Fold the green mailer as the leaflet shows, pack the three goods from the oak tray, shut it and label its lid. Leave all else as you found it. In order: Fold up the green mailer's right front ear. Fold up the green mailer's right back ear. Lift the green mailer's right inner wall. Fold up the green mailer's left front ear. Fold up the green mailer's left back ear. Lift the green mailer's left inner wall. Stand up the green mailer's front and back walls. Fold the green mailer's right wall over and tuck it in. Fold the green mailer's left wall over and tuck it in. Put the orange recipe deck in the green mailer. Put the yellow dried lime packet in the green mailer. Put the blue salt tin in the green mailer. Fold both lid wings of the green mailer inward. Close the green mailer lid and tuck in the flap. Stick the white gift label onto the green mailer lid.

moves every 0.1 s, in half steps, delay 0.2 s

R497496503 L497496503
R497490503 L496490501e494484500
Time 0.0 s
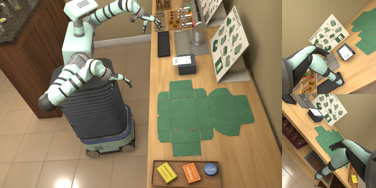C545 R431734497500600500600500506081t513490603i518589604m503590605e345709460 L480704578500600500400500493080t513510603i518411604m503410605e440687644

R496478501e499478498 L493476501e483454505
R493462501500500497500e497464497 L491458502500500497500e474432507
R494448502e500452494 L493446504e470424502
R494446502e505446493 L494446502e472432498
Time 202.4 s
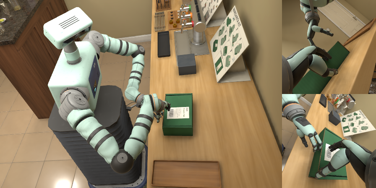C545 R483749453497600495557506582081t512492604i518587605m505585606e439709368 L474769471549576457443565550049t513489605i518432605m503423605e454728574

R492468400516506488500 L525460574508516506500i500499500m501509501e505398573
R492470400515506487500 L535458579505512506500m500508501e491400572
R494474412514506488500 L540456582504510505500e479404567
R497478430511506491500e431462476 L541456583504510505500e466410562
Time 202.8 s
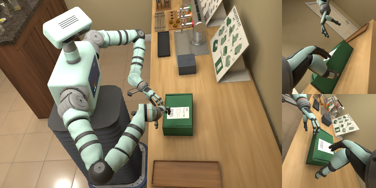C545 R482740433505600507560491579081t512492604i518587605m503587606e417699353 L477761487539581457447559561051t513492605i518430605m503426605e455706589

R498486459506504495500 L540458582504508505500m500501500e458422555
L540458582505508503500
L541458581505510503500
L539458578504510505500
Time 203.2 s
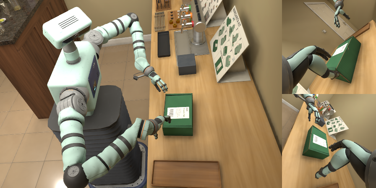C545 R482736421511598514562482576081t512492604i518587605m503587606e407693350 L486752505534584457450555567050t513492605i518429605m503429605e446688602

L532464567504508505500
L525472555504506505500
L513482533503504503500
L503492513
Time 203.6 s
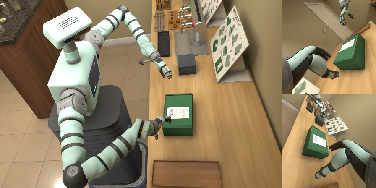C545 R482737421511598513562483576081t512492604i518587605m503587606e407693350 L495743522527587458453550573050t513492605i518429605m503429605e432688611

L500496500
hold
hold
hold
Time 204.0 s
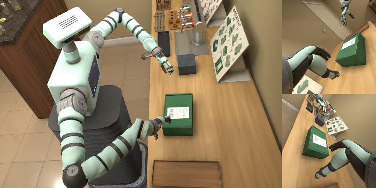C545 R482737421511599513562483576081t512492604i518587605m503587606e407693350 L496743524527587458453550573050t513492605i518429605m503429605e430690611

hold
R496498498
hold
R497498500
hold
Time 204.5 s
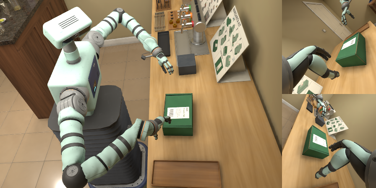C545 R481737421511599513562483576081t512492604i518587605m503587606e407693350 L496743524527587458453550573050t513492605i518429605m503429605e430690611

hold
hold
hold
hold
